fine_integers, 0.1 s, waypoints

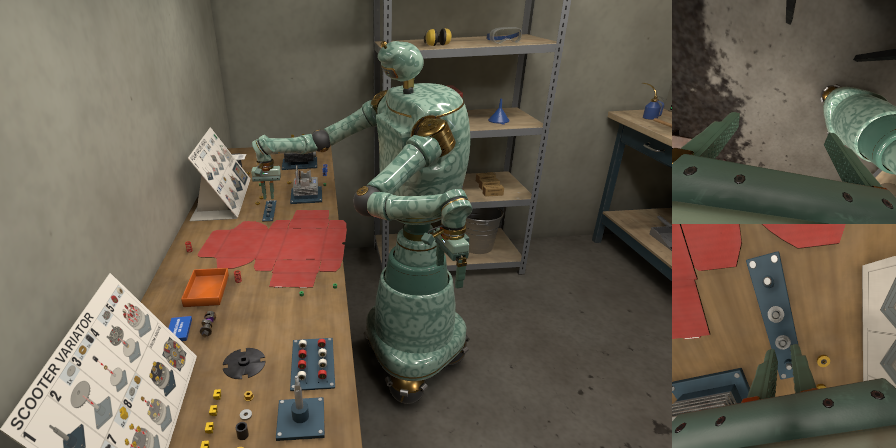R 581 -199 58, 1 2 -100, 98 -20 1, 19. L 154 573 83, 0 0 -100, 0 -100 0, 110. Base. Camera 711 1599 832, -20 -87 -46, -97 24 -4
58113,-19867,5833,-24266,-19862,-328,1858,15427,57342,8273,-31401,2,21,11000,0,0,0

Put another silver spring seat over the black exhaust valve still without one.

58181,-19728,3155,-24376,-19712,-214,1858,15486,57348,8346,-31400,5,18,11000,16,75,-9
